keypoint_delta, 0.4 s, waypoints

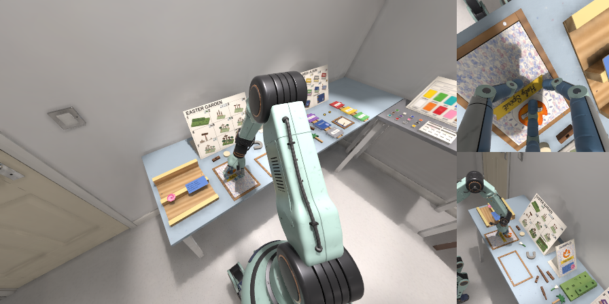R 18 708 458, -22 96 -19, -86 -10 50, 38, tips 0 -27 147, 23 13 147, -23 13 147. Base. Camera 734, 0 75 67, 100 0 0

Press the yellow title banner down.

R508502497531496487523510492t500500500i500500500m500500500 B500500500
